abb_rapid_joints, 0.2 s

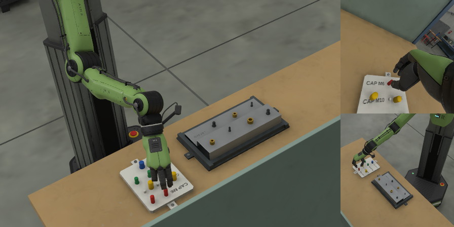R joints 26 30 69 -66 46, 588 -483 77, 5 -3 -100, 62 -78 6, 23, tips 15 28 124, 24 66 125, 6 65 125, -10 40 66. Torso joints 818. Base. Camera 1246 -1347 1271, -44 61 -66, 85 52 -8
MoveAbsJ [25.5,29.9,68.8,-66.2,45.6], vmax, fine, tool0;
g_MoveTo 22.6;
Set_thumb [15.3,27.9,124.0];
Set_index [23.6,65.7,125.4];
Set_middle [6.0,65.3,124.9];
Set_ring [-10.1,40.3,66.2];
Set_torso [818.2];
Set_base [0.0,0.0,0.0];

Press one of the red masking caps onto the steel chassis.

MoveAbsJ [28.2,29.4,64.3,-67.2,45.2], vmax, fine, tool0;
g_MoveTo 22.9;
Set_thumb [15.3,27.8,123.9];
Set_index [23.6,65.6,125.2];
Set_middle [6.0,65.5,125.0];
Set_ring [-10.1,40.5,66.7];
